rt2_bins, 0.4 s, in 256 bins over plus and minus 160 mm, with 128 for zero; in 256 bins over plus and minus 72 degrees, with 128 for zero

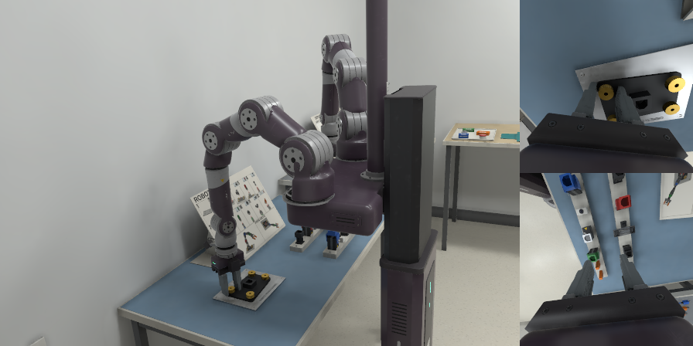R 235 -415 254, 0 1 -100, 100 -4 0, 48. L 368 141 27, -1 0 -100, -40 -92 0, 36. Base. Camera -364 1106 762, 50 -82 -29, -86 -50 -8

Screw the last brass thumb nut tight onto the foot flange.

0 128 128 128 128 128 128 125 129 128 128 127 128 44 236 128 128 128
